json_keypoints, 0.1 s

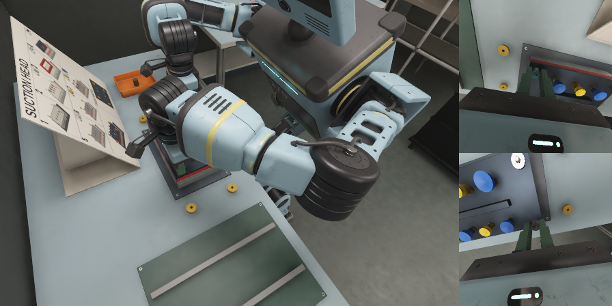R 439 -96 88, 0 0 -100, 0 -100 0, 17. L 539 95 81, 0 1 -100, 0 -100 -1, 17. Base. Camera 627 440 589, -34 -50 -79, -86 50 6
{"right": {"points": [439.3, -95.2, 208.3, 439.3, -77.2, 88.3, 439.3, -114.0, 88.4]}, "left": {"points": [539.5, 93.6, 201.5, 539.0, 76.2, 81.3, 538.9, 113.0, 81.6]}, "base": [0.0, 0.0, 0.000]}

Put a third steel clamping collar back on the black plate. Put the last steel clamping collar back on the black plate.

{"right": {"points": [438.1, -95.3, 206.4, 438.1, -81.8, 86.4, 438.1, -109.6, 86.5]}, "left": {"points": [539.9, 93.7, 199.9, 539.7, 80.8, 79.8, 539.6, 108.6, 80.1]}, "base": [0.1, -0.1, 0.000]}
